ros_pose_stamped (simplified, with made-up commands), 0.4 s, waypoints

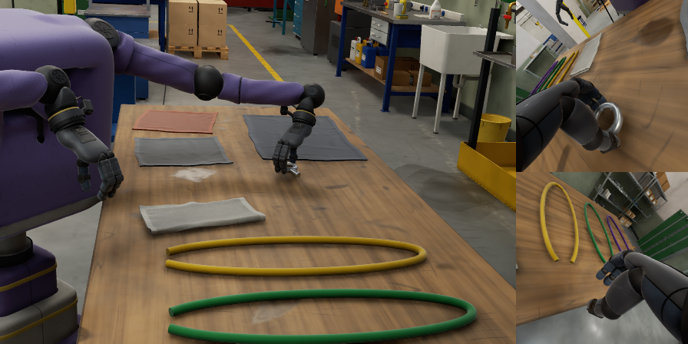R 477 -102 154, 0 -1 -100, 100 3 0, 37, tips 17 14 105, 26 67 107, 7 67 107. L 460 564 32, 0 -1 -100, -15 99 -1, 54, tips 15 -4 105, 26 -73 106, 7 -73 106. Camera 1350 -832 592, -54 77 -33, 80 59 6
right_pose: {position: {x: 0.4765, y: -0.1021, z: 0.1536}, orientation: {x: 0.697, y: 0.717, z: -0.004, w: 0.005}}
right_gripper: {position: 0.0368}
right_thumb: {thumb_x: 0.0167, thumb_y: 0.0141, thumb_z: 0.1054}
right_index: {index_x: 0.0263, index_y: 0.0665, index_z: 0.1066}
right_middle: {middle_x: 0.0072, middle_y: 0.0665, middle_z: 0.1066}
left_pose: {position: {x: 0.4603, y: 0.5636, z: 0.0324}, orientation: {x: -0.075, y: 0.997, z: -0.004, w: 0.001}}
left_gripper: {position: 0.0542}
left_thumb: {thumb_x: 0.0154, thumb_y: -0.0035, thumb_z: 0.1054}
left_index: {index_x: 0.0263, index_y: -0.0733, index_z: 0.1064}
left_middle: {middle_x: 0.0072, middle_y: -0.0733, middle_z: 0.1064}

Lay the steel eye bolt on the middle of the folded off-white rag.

right_pose: {position: {x: 0.4760, y: -0.1025, z: 0.1538}, orientation: {x: 0.697, y: 0.717, z: -0.004, w: 0.005}}
right_gripper: {position: 0.0366}
right_thumb: {thumb_x: 0.0165, thumb_y: 0.0138, thumb_z: 0.1058}
right_index: {index_x: 0.0263, index_y: 0.0662, index_z: 0.1066}
right_middle: {middle_x: 0.0072, middle_y: 0.0666, middle_z: 0.1066}
left_pose: {position: {x: 0.4606, y: 0.4904, z: 0.0685}, orientation: {x: -0.075, y: 0.997, z: -0.005, w: 0.002}}
left_gripper: {position: 0.0396}
left_thumb: {thumb_x: 0.0194, thumb_y: -0.0275, thumb_z: 0.1034}
left_index: {index_x: 0.0263, index_y: -0.0580, index_z: 0.1035}
left_middle: {middle_x: 0.0072, middle_y: -0.0650, middle_z: 0.1055}
